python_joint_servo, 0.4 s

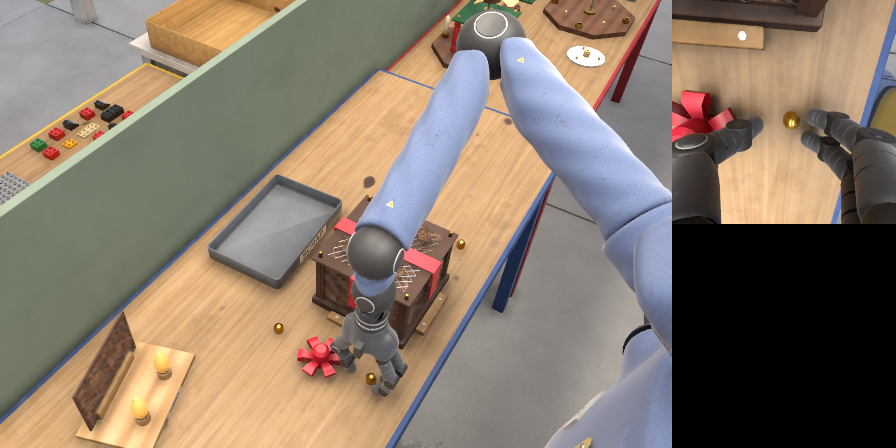R joints 107 28 -119 133 -64 -2 4, 524 -89 27, -1 0 -100, -99 -11 1, 47, tips 0 -36 177, 15 35 178, -15 32 178. Torso joints 635. Base. Camera 172 504 1161, 41 -56 -72, -79 -61 2
arm.servo_j([1.867, 0.488, -2.082, 2.313, -1.123, -0.039, 0.068])
arm.gripper.move(0.047)
arm.move_thumb(0.000, -0.036, 0.177)
arm.move_index(0.015, 0.035, 0.178)
arm.move_middle(-0.015, 0.032, 0.178)
torso.move(0.635)
base.move(0.000, 0.000, 0.000)

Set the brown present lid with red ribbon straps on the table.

arm.servo_j([1.979, 0.515, -2.021, 2.349, -1.154, 0.095, 0.094])
arm.gripper.move(0.090)
arm.move_thumb(0.000, -0.057, 0.177)
arm.move_index(0.015, 0.055, 0.178)
arm.move_middle(-0.015, 0.055, 0.178)
torso.move(0.637)
base.move(0.000, 0.000, -0.001)
